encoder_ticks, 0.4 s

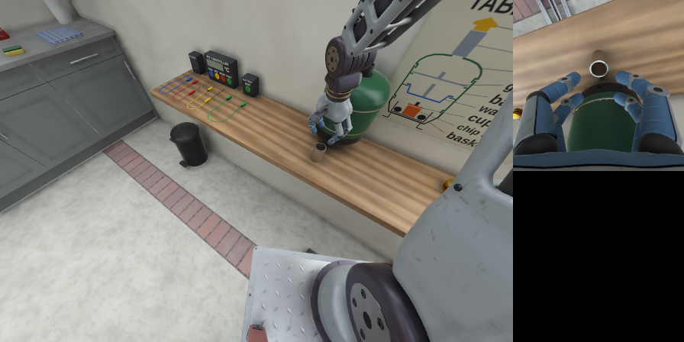R joints -8 19 123 -17 32 -25, 715 26 149, 14 -14 -98, 68 73 0, 50, tips 19 -33 146, 18 33 147, -18 33 146, -18 -33 146. Torso joints 479. Camera 248 200 559, 56 7 -82, 13 -99 0
1959,2262,3450,1857,2413,1759,50,19,-33,146,18,33,147,-18,33,146,-18,-33,146,479

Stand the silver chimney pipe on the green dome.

1961,2315,3461,1793,2349,1836,50,19,-33,146,18,33,147,-18,33,146,-18,-33,146,479
